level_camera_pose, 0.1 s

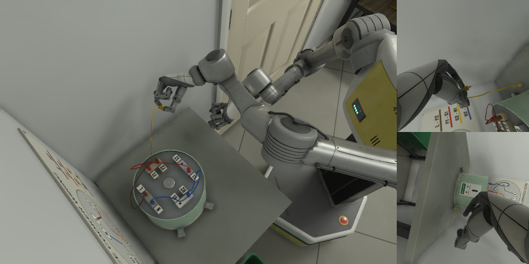R 24 988 558, -85 52 11, -13 0 -99, 22, tips 15 24 122, 17 78 124, 7 47 80, -11 43 71. L -136 798 483, -47 51 -72, 83 -1 -55, 0, tips 18 -40 122, 19 -63 123, 7 -49 67, -11 -47 60. Base. Camera 1820, -2 90 45, 100 2 0
R506747390415552511487500401022t500500500i500500500m500500500r500500500 L466700371453551428583499445000t500500500i500500500m500500500r500500500 B500500500

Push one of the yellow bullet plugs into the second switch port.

R502741386415552511487499401023 L466697371452549427584500445000t499493497i501506497m500501501
